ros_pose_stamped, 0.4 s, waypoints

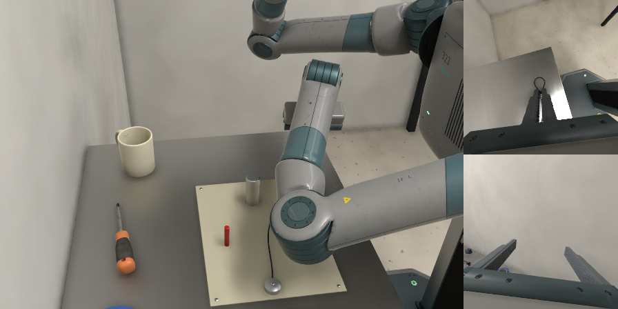R 606 -218 459, 88 48 -7, 46 -88 -14, 128. L 361 -176 15, -3 -31 -95, -99 12 0, 7. Camera 680 759 727, -12 -80 -59, -99 14 1
right_pose: {position: {x: 0.6055, y: -0.2178, z: 0.4595}, orientation: {x: -0.720, y: -0.130, z: -0.647, w: 0.214}}
right_gripper: {position: 0.1280}
left_pose: {position: {x: 0.3611, y: -0.1763, z: 0.0152}, orientation: {x: 0.655, y: -0.739, z: 0.105, w: 0.115}}
left_gripper: {position: 0.0074}

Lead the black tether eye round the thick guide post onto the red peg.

right_pose: {position: {x: 0.6055, y: -0.2179, z: 0.4594}, orientation: {x: -0.720, y: -0.130, z: -0.647, w: 0.213}}
left_pose: {position: {x: 0.3614, y: -0.1760, z: 0.0634}, orientation: {x: 0.655, y: -0.739, z: 0.105, w: 0.114}}
left_gripper: {position: 0.0000}
